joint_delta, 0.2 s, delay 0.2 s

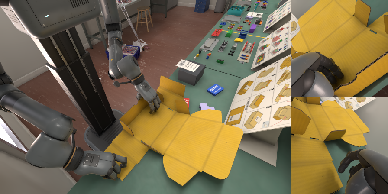R joints -16 20 -9 109 37 -47 -36, 463 -247 829, 18 1 -98, 79 59 15, 34, tips 17 12 112, 27 81 113, 6 44 75, -13 40 67. L joints -15 13 -47 105 -27 -60 51, 391 52 820, -3 -1 -100, -100 1 3, 50, tips 17 -12 123, 26 -79 124, 6 -79 124, -15 -75 121. Torso joints 787. Base. Camera 664 -266 1347, -45 51 -73, 80 60 -6

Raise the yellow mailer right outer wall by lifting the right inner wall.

R505492490461485524494501t500500500m500500500r500500500 L507496502486516493493499t500498500i500499501m500499500r500500500 B500500500
